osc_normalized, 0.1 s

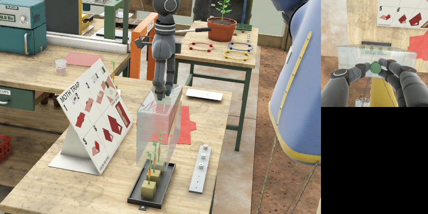R 534 33 342, -2 2 -100, -15 -99 -2, 18, tips 0 -21 176, 15 19 178, -15 19 178. Base. Camera 507 1308 879, 2 -91 -42, -100 -5 7

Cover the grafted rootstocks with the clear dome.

[-0.004, 0.000, -0.098, 0.000, 0.000, 0.000, 0.96, 0.000, 0.000, 0.000, 0.000, 0.000, 0.000, 0.000, 0.000, 0.000, 0.000, 0.000, 0.000]
